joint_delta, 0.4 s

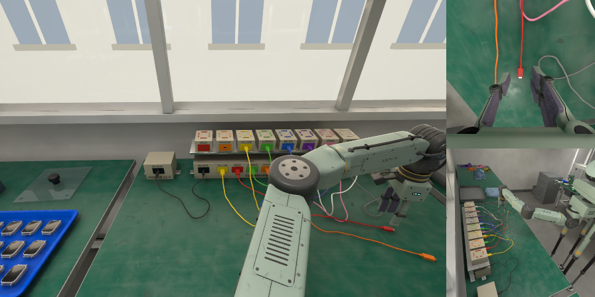R joints 0 96 86 65 -96 -92 23, 767 -361 71, 0 -7 -100, 100 3 0, 40. Torso joints 596. Base. Camera 243 22 566, 82 21 -54, 25 -97 0

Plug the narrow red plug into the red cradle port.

R500475522506512530521484 B500500500
